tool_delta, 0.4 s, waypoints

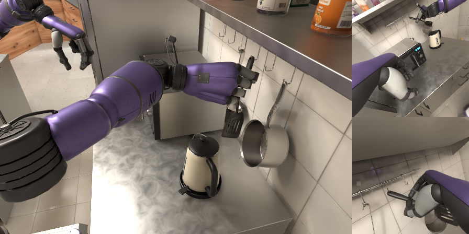R 256 398 776, 74 44 51, 66 -35 -67, 0, tips 29 62 196, 31 98 198, 12 79 110, -17 75 98, -39 73 89. L -503 480 1107, 4 98 -17, -100 4 -4, 46, tips 26 -46 218, 41 -118 220, 11 -118 220, -17 -71 116, -37 -68 104. Camera 829, 0 59 81, 100 0 0

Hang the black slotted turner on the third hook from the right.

R494484526493529518500t505518491i502488494m500500500r500500499l501500500 L500500500500500500499t500500500r500500499l500500500
